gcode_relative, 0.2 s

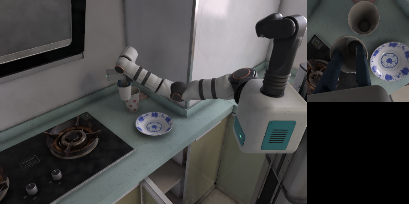R 547 -440 1009, 11 -39 -92, -96 -27 0, 36. Camera 394 638 1620, 2 -83 -55, -100 -2 -1

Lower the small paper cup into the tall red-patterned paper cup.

G91 G1 X-8.8 Y-37.4 Z12.2 A-0.1 B0.0 C0.9 S40.6
